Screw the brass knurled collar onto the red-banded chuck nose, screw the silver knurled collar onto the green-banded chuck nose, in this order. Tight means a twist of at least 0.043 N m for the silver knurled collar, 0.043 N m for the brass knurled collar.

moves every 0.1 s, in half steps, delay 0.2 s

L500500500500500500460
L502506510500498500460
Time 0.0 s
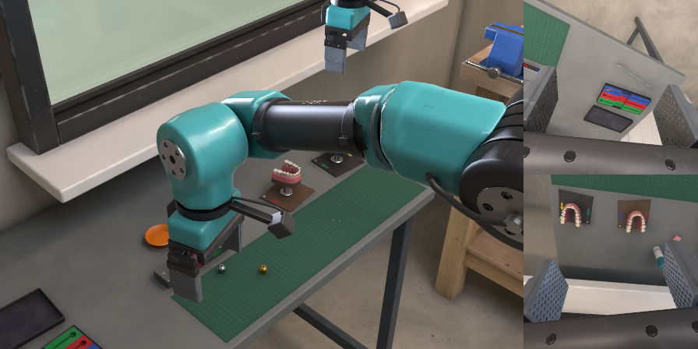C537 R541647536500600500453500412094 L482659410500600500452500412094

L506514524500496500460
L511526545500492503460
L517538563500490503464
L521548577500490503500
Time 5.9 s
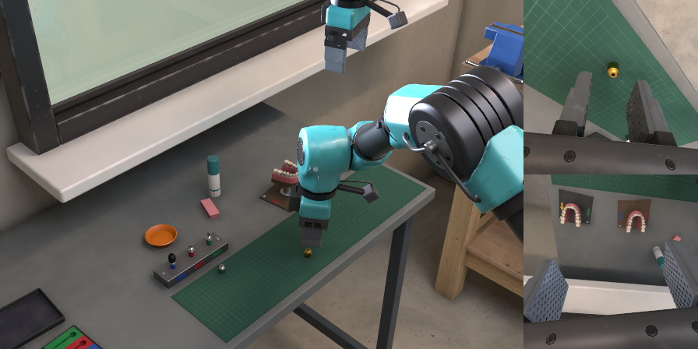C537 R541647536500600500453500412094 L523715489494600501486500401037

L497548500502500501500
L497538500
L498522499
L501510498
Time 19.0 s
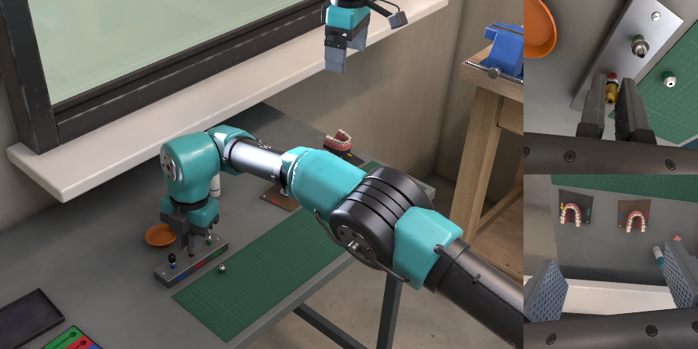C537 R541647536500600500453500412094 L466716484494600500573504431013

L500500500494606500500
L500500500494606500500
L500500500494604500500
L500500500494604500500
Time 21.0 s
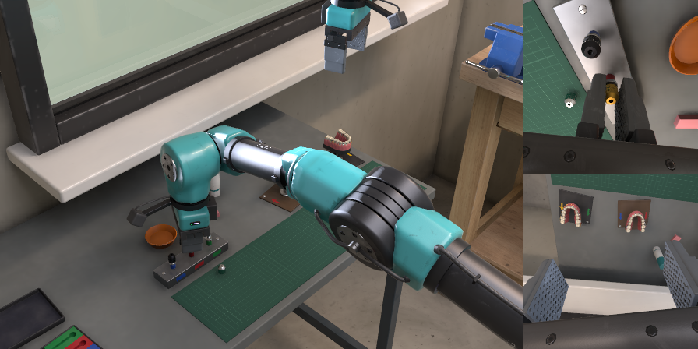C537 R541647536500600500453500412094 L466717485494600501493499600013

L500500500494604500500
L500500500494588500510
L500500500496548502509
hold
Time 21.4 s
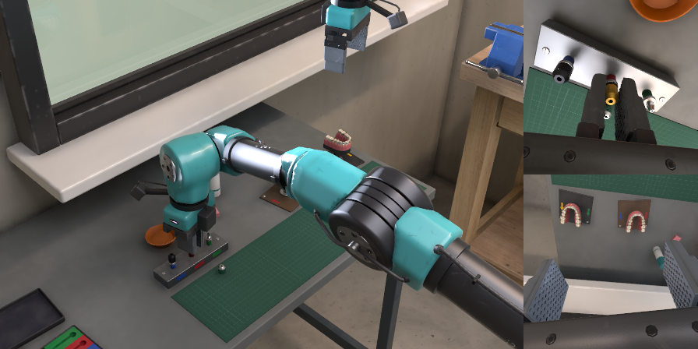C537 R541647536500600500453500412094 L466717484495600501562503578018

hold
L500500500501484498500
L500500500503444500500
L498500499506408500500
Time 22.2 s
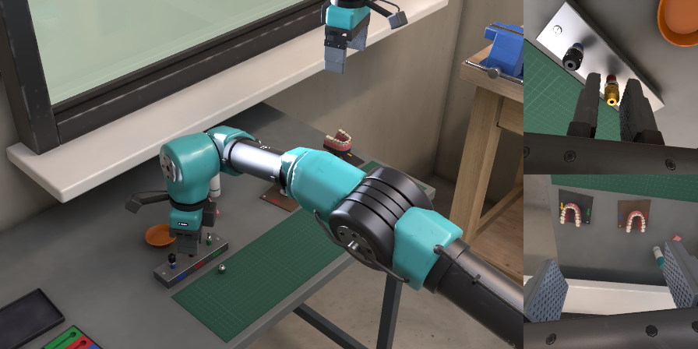C537 R541647536500600500453500412094 L466717485494600501496499600022

L500502500506394500500
L500500500506396500500
L500500500506396500500
L500500500506396500500
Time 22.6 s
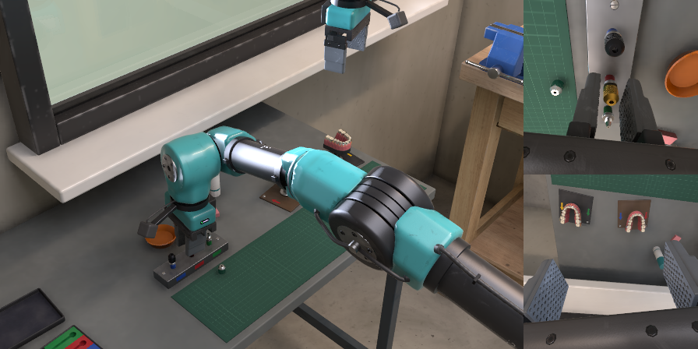C537 R541647536500600500453500412094 L466717484494600501426495567022

L500500500507394498500
L500500500507394498500
L500500500504394498500
L500500500504394498500
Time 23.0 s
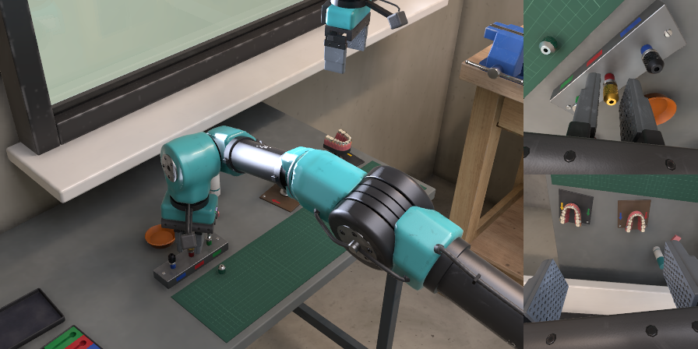C537 R541647536500600500453500412094 L466717484494600501400494494022

L500500500506396500500
L498500499506396500500
L500500500506394500500
L500500500506394500500
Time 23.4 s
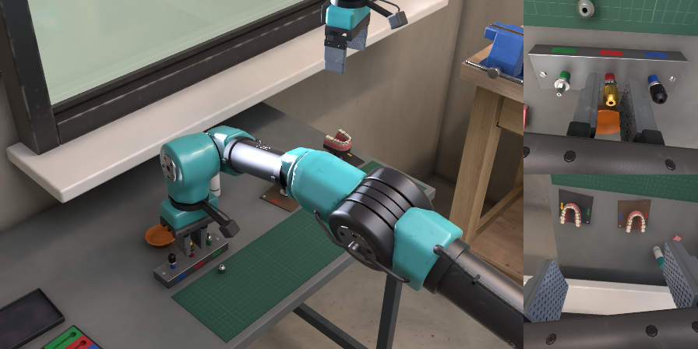C537 R541647536500600500453500412094 L466717484495600500434497425022

L500498500506396500500
L500500500506396500500
L500500500506396500500
L500500500506394500500
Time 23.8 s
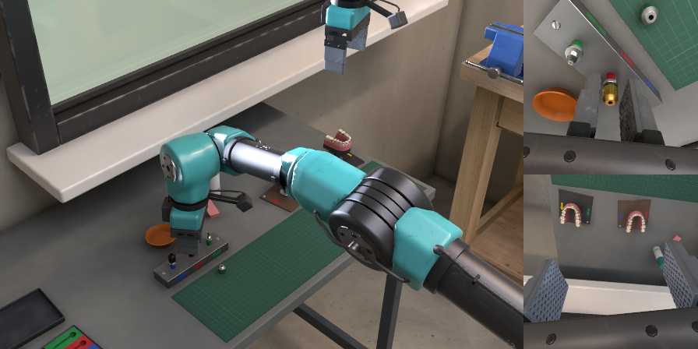C537 R541647536500600500453500412094 L466717484495600500508501400022

L500500500506396500500
L500500500506394500500
L500500500506396500500
L500500500506394500500
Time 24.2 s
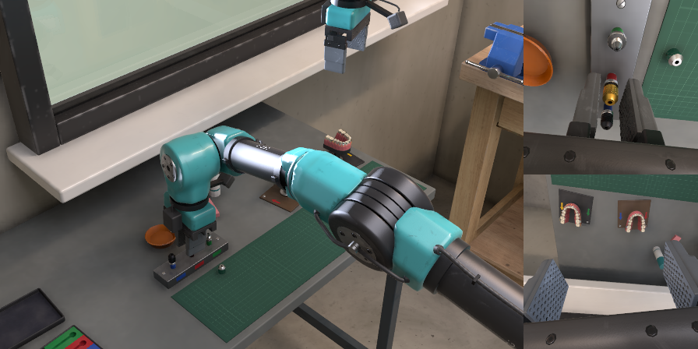C537 R541647536500600500453500412094 L466717484495600500577504436022

L500500500506394500500
L500500500506394500500
L500500500506400500500
L500500500503434500500
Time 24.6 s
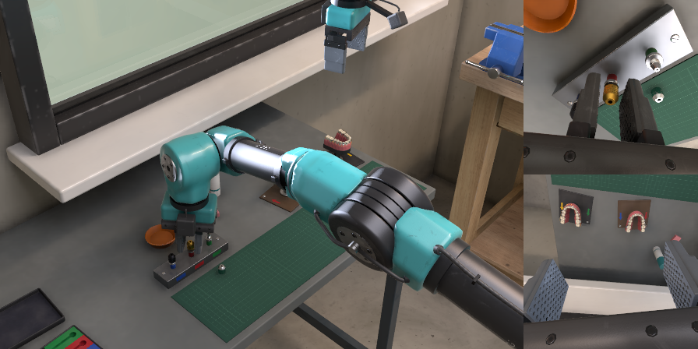C537 R541647536500600500453500412094 L466717484495600500599505510022

hold
L500500500500496500500
L500500500502500501487
L500500500
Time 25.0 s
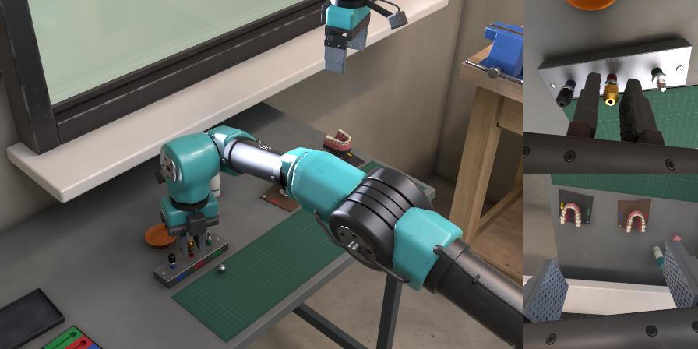C537 R541647536500600500453500412094 L466717484495600500592505539022

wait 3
L500500500500500500495
hold
hold
L500500500497544500500
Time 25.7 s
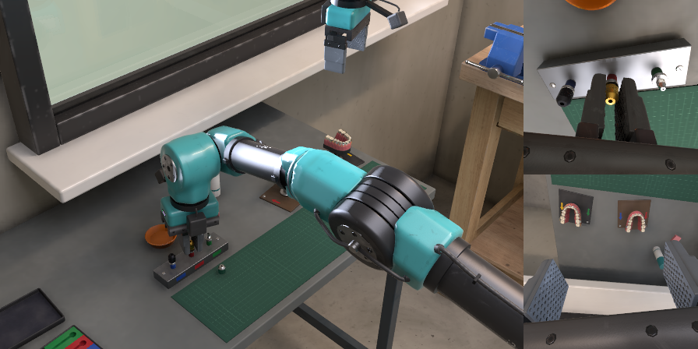C537 R541647536500600500453500412094 L466717484494600501592505539013

L500500500494588500500
L500500500493604502500
L500500500493606502500
L500500500494606500500
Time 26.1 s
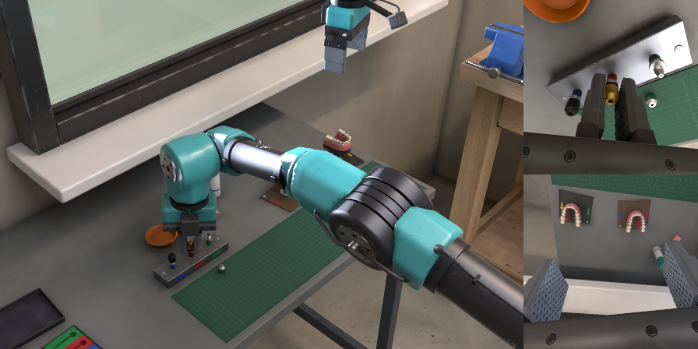C537 R541647536500600500453500412094 L466717484494600500597506478013

L500500500494604500500
L500500500494604500500
L500500500494606500500
L500500500494606500500
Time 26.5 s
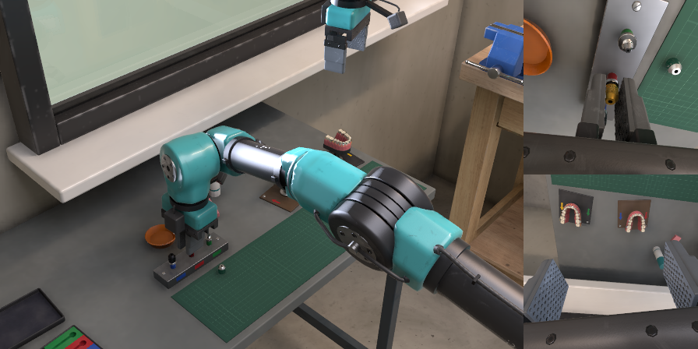C537 R541647536500600500453500412094 L466717484494600501561504421013

L500500500494604500500
L500502500494606500500
L501502498493606502500
L501500498493604502500
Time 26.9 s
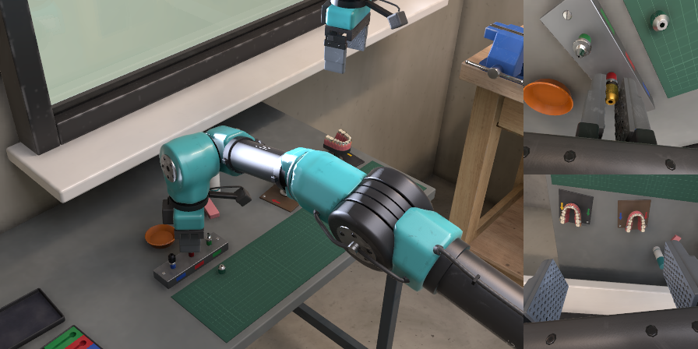C537 R541647536500600500453500412094 L466717485495600501485500401013

L501500498494606500500
L501502498493606499500
L501502498492604501500
L501502498493604502500
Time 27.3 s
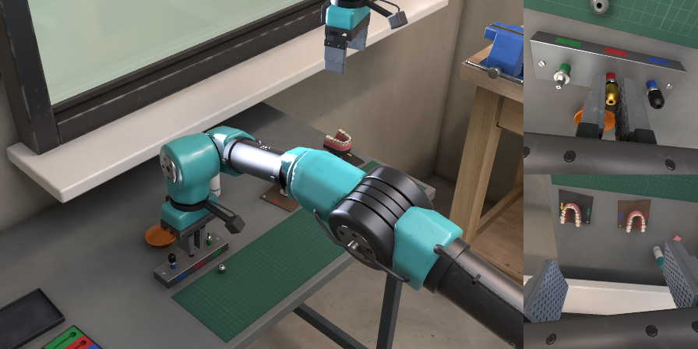C537 R541647536500600500453500412094 L466717485495600501414496450013

L501502498493604502500
L501502498493606502500
L500502500493606502500
L498502499493604502500
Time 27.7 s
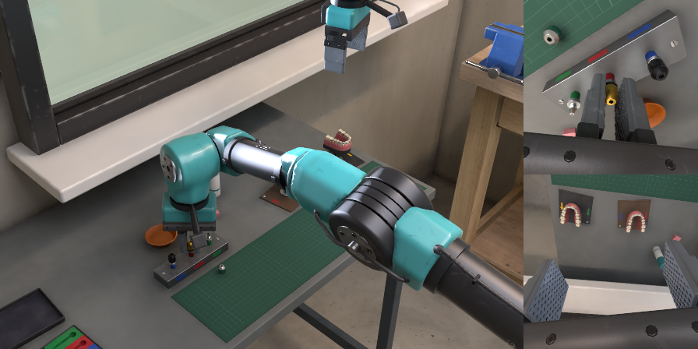C537 R541647536500600500453500412094 L466717485494600501402494517013

L498502499494604500500
L498502499494604500500
L498502499493606502500
L498502499493606502500
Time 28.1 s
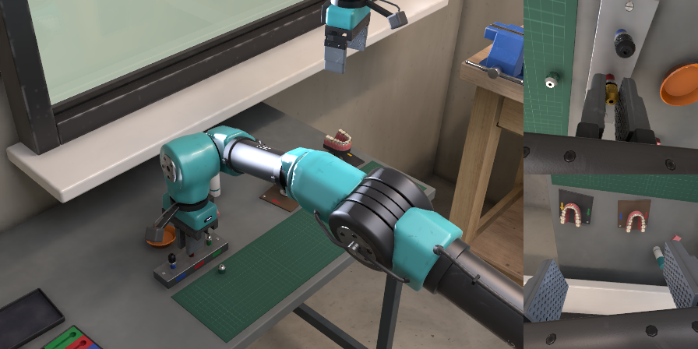C537 R541647536500600500453500412094 L466717485495600501442497582013

L500500500494606500500
L500500500494606500500
L498500499494606500500
L498500499494604500510
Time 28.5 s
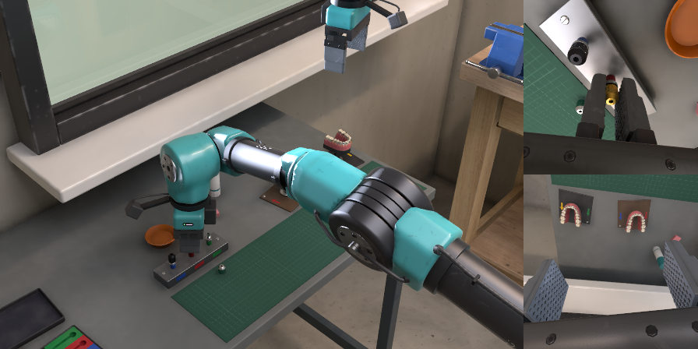C537 R541647536500600500453500412094 L466717485495600500519501598013

L498500499496578502509
L500500500499536502500
hold
hold
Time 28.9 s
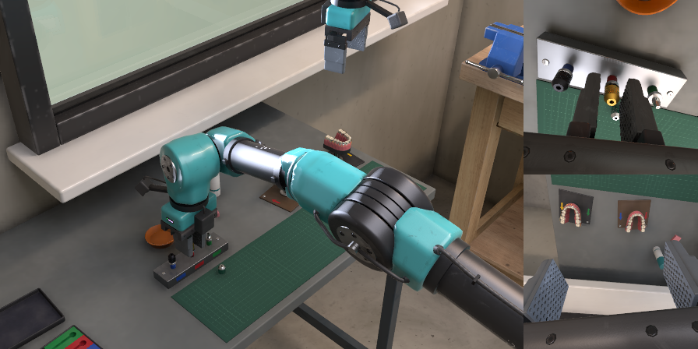C537 R541647536500600500453500412094 L466717484494600501567503574022

L500502500500472500500
L500502500503430500500
L500500500506402500500
L500498500506394500500
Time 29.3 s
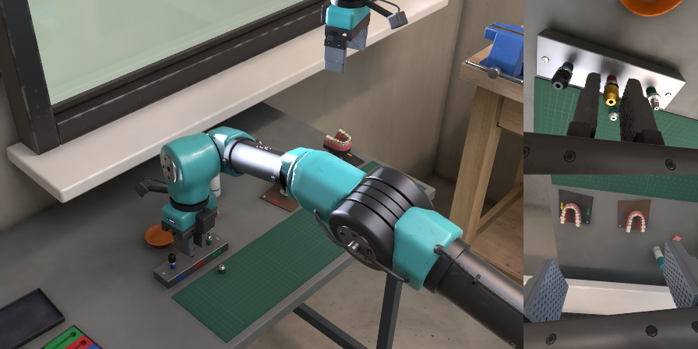C537 R541647536500600500453500412094 L466717484494600500539502592022

L500500500506394500500
L500500500506396500500
L500500500506396500500
L500500500507394498500
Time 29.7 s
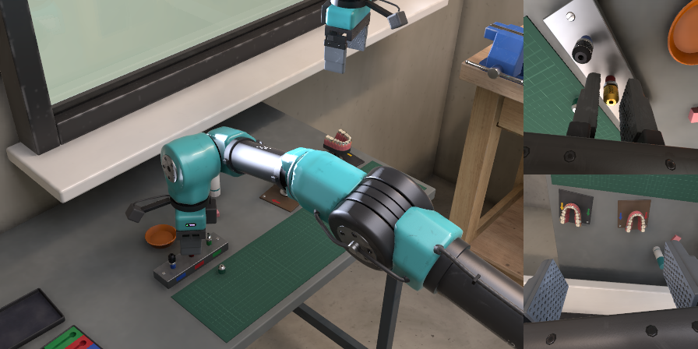C537 R541647536500600500453500412094 L466717484494600500471498596022

L500500500507394498500
L500500500506396500500
L500500500506394500500
L500500500506394500500
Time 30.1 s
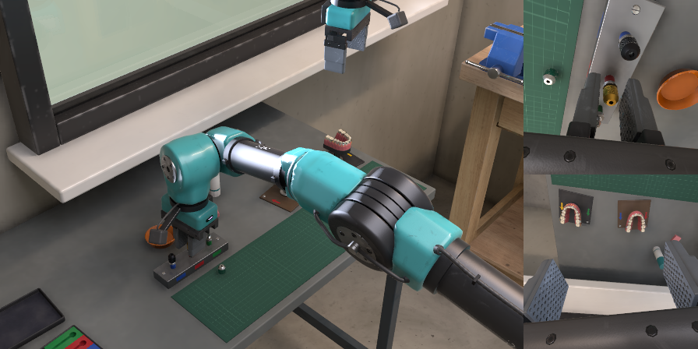C537 R541647536500600500453500412094 L466717484494600501407494537022

L500500500504394498500
L500500500504396498500
L500500500506394500500
L500500500506396500500
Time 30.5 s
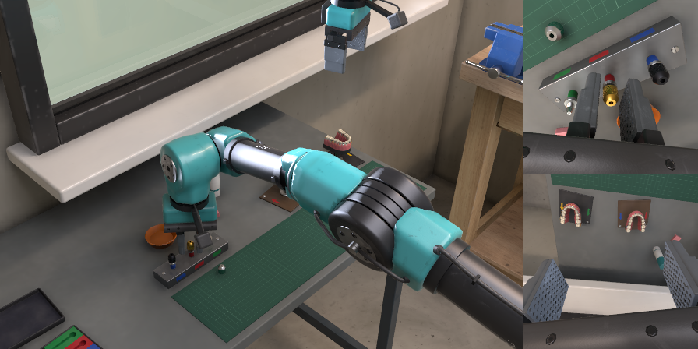C537 R541647536500600500453500412094 L466717484495600500405495468022

L500500500506396500500
L500500500506394500500
L500500500506394500500
L500500500506396500500
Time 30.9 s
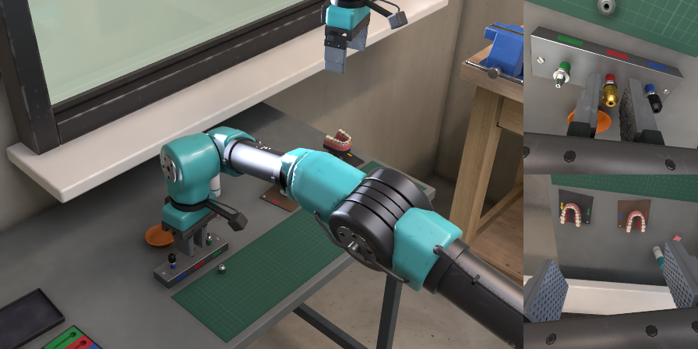C537 R541647536500600500453500412094 L466717484494600500457498410022

L500500500506394500500
L500500500506396500500
L500500500506396500500
L500500500506396500500
